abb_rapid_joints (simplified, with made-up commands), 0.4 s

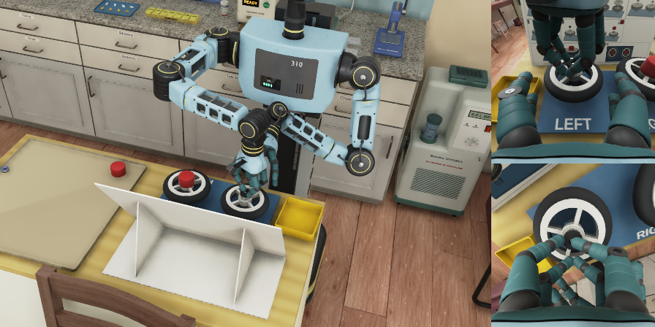R joints 92 16 -92 92 -89 89 12, 446 0 109, 2 -1 -100, -43 -90 0, 8, tips 20 -19 131, 19 5 124, -19 6 130, -19 -6 131. L joints 17 14 -77 130 -46 -97 153, 387 -5 108, 93 -1 -37, -1 -100 0, 112, tips 19 66 131, 19 -66 131, -19 -66 131, -19 66 131. Torso joints 691. Base. Camera 1495 290 1112, -73 -21 -64, -31 95 4
T_ROB_R: MoveAbsJ [91.7,16.2,-91.9,92.1,-89.5,88.8,11.6], v10, fine, tool0;
T_ROB_R: g_MoveTo 8.1;
T_ROB_R: Set_thumb [19.8,-19.1,130.6];
T_ROB_R: Set_index [18.6,5.2,123.7];
T_ROB_R: Set_middle [-18.6,6.5,130.2];
T_ROB_R: Set_ring [-18.6,-5.6,130.5];
T_ROB_L: MoveAbsJ [17.4,14.5,-76.7,129.6,-46.5,-97.3,153.1], v10, fine, tool0;
T_ROB_L: g_MoveTo 111.7;
T_ROB_L: Set_thumb [18.6,66.1,131.1];
T_ROB_L: Set_index [18.6,-66.1,131.0];
T_ROB_L: Set_middle [-18.6,-65.6,131.1];
T_ROB_L: Set_ring [-18.6,66.4,131.4];
Set_torso [690.9];
Set_base [0.0,0.0,0.0];

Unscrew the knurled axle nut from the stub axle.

T_ROB_R: MoveAbsJ [90.5,20.2,-91.8,94.4,-89.8,88.2,-54.9], v40, fine, tool0;
T_ROB_R: g_MoveTo 7.9;
T_ROB_R: Set_thumb [19.0,-14.4,129.4];
T_ROB_R: Set_index [18.6,9.8,128.2];
T_ROB_R: Set_middle [-18.6,-0.1,127.3];
T_ROB_R: Set_ring [-18.6,1.5,127.5];
T_ROB_L: MoveAbsJ [17.5,14.4,-76.6,129.6,-46.4,-97.3,153.0], v10, fine, tool0;
T_ROB_L: Set_middle [-18.6,-65.7,131.0];
T_ROB_L: Set_ring [-18.6,66.3,131.5];
